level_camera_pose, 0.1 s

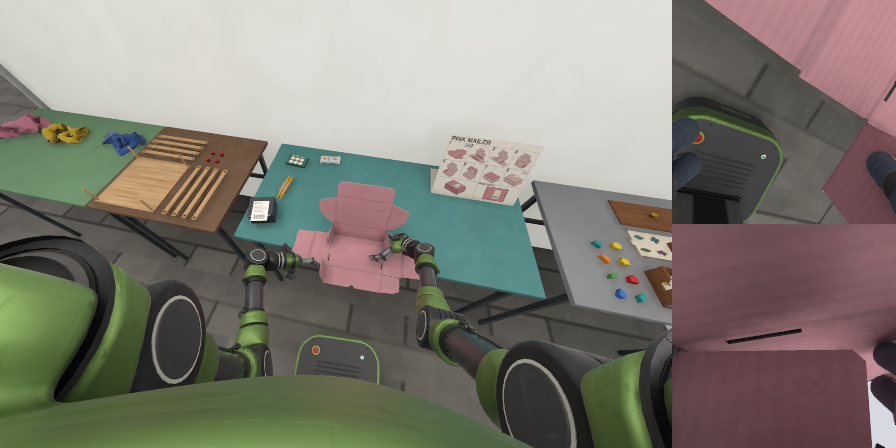R 182 927 461, -77 61 18, -26 -4 -96, 108, tips 0 -64 145, 12 62 146, -12 62 147. L -134 911 342, 37 93 9, 89 -38 27, 102, tips 0 60 145, 12 -59 147, -12 -59 146. Base. Camera 1748, 0 85 53, 100 0 0
R546732365423561518474496404108t500500500i500500500m500500500 L467728336537593509589462527102t500500500i500500500m500500500 B500500500

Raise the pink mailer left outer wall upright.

R545734365424562521474501404093t500501500i500483504 L466729334546589499581458540102m500499500
